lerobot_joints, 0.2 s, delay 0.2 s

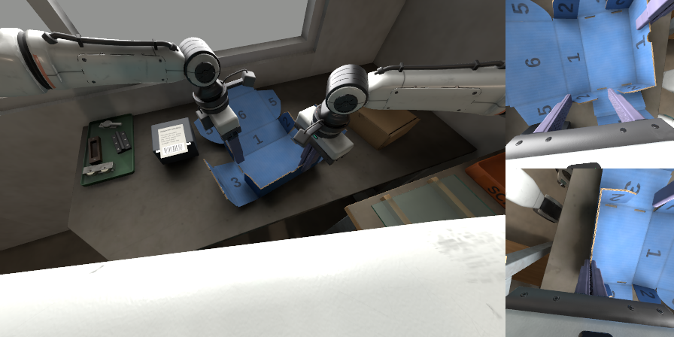R joints 87 49 -100 116 80 -77 -46, 408 -189 805, 5 3 -100, 91 42 6, 3. L joints 95 17 -107 87 96 -67 3, 484 14 826, 4 -13 -99, -92 -40 1, 88. Torso joints 313. Base. Head -7 59. Camera 137 -7 1267, 52 -6 -85, -12 -99 0
{"right_j1.pos": 86.7, "right_j2.pos": 48.9, "right_j3.pos": -100.5, "right_j4.pos": 116.2, "right_j5.pos": 79.9, "right_j6.pos": -76.8, "right_j7.pos": -46.0, "right_grip.pos": 2, "left_j1.pos": 94.8, "left_j2.pos": 16.7, "left_j3.pos": -106.8, "left_j4.pos": 87.3, "left_j5.pos": 96.0, "left_j6.pos": -67.0, "left_j7.pos": 2.7, "left_grip.pos": 69, "t1.pos": 313.2, "forward.pos": 0.0, "left.pos": 0.0, "turn_left.pos": 0.0, "pan.pos": -6.6, "tilt.pos": 58.7}

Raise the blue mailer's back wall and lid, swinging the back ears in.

{"right_j1.pos": 85.9, "right_j2.pos": 48.5, "right_j3.pos": -101.0, "right_j4.pos": 115.5, "right_j5.pos": 79.1, "right_j6.pos": -76.2, "right_j7.pos": -44.9, "right_grip.pos": 0, "left_j1.pos": 96.0, "left_j2.pos": 15.6, "left_j3.pos": -105.9, "left_j4.pos": 94.7, "left_j5.pos": 95.2, "left_j6.pos": -67.3, "left_j7.pos": 11.0, "left_grip.pos": 64, "t1.pos": 312.3, "forward.pos": -0.1, "left.pos": -0.1, "turn_left.pos": 0.0, "pan.pos": -6.6, "tilt.pos": 58.7}
